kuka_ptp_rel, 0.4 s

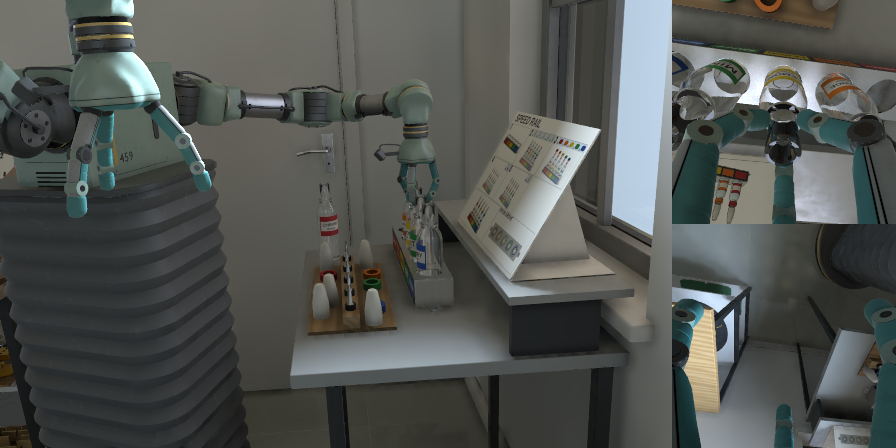R joints -14 134 15 116 -76 83 97, 378 -358 400, 0 0 -100, 0 100 0, 142, tips 0 -82 147, 71 41 147, -71 41 147. L joints 73 58 -69 76 -138 115 126, 531 462 194, 0 0 -100, -85 53 0, 28, tips 0 22 146, 19 -11 146, -19 -11 147. Torso joints 447. Base. Camera 828 -875 516, -35 90 -27, 94 34 -7

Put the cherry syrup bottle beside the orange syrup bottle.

L: PTP_REL {A1 0.00, A2 -0.10, A3 -0.02, A4 -0.11, A5 -0.02, A6 -0.03, A7 0.01}
L: GRIP(39.0)
L: SET_thumb({thumb_x 0.0, thumb_y 3.9, thumb_z 0.9})
L: SET_index({index_x 3.6, index_y -1.3, index_z 0.9})
L: SET_middle({middle_x -3.5, middle_y -2.2, middle_z 0.9})
